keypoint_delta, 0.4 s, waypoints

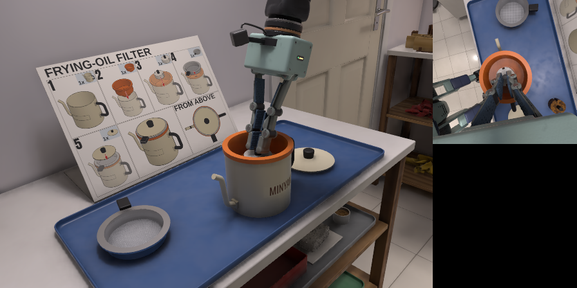R 56 271 565, -25 94 -22, -66 0 75, 11. Camera 1221, -3 43 90, 100 8 0

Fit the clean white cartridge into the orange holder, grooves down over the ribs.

R500510500492500509507500492
